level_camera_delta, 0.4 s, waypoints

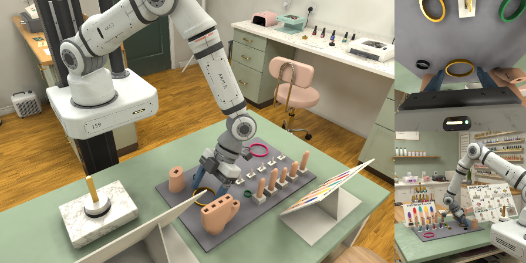R 23 593 524, -42 85 -31, 58 0 -81, 80. Base. Camera 1478, 0 58 81, 100 0 0

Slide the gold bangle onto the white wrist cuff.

R500500500500500500457 B500500500
